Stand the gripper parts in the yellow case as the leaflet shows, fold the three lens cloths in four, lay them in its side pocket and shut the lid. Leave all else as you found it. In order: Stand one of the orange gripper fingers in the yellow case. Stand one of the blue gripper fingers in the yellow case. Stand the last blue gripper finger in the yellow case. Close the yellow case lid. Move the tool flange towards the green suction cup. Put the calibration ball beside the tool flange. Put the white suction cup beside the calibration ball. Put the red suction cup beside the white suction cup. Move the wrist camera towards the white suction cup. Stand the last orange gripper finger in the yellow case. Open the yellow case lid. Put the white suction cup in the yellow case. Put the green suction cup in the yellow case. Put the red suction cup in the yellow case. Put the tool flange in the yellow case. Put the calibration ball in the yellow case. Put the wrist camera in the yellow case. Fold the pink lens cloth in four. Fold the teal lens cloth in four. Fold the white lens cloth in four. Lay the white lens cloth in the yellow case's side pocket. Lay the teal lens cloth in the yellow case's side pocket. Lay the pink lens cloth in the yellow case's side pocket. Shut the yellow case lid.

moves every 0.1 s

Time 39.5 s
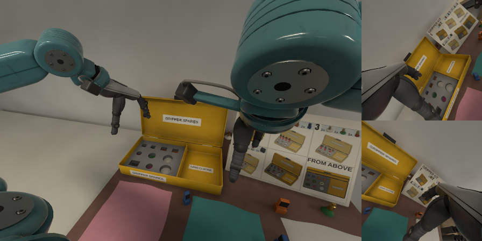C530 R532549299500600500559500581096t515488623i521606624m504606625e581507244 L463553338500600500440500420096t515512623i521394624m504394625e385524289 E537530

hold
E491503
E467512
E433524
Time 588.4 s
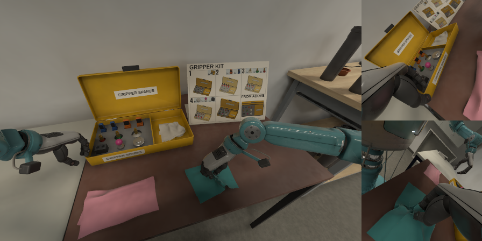C541 R528620310499600500404499474000t515534624i521548625m508549625e614559289 L418595312500600500475500403021t515471624i521435626m504436625e370540230 E486541

Rt505537482m497488493
hold
hold
hold
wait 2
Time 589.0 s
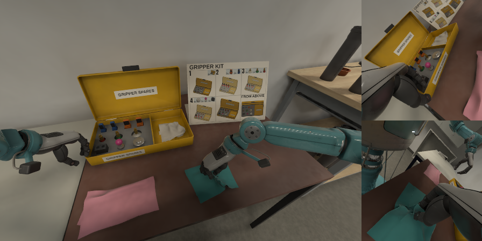C541 R528620310499600500404499474000t514534624i521548625m504549625e614559289 L418595312500600500475500403021t515471624i521435626m504436625e370540230 E486541

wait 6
R500497500
R501493500
R500487500
R500481500
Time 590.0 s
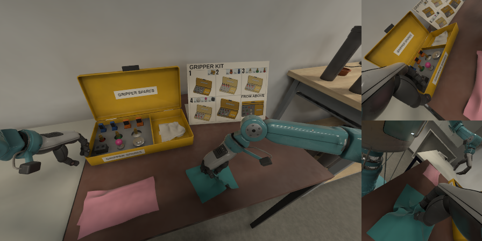C541 R528617310499600500404499474000t514534624i521548625m504549625e614558289 L418595312500600500475500403021t515471624i521435626m504436625e370539229 E486541

R500479500
R500479501
R500479501
R499480501499500500500
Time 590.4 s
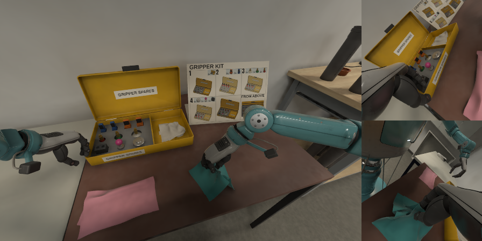C541 R528607310499600500404499474000t514534624i521548625m504549625e615555289 L418595312500600500475500403021t515471624i521435626m504436625e370539229 E486541

R499480501
R499479501
R499479502
R499480501
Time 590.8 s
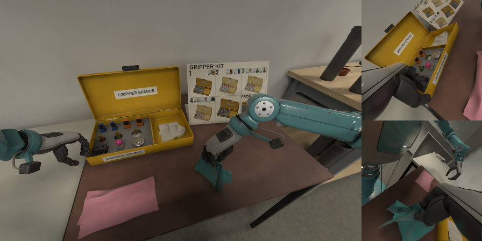C541 R528599311499600500404499474000t514534624i521548625m504549625e615553290 L418595312500600500475500403021t515471624i521435626m504436625e370539229 E486541

R498481501
R499483501
R499487501
R500491501
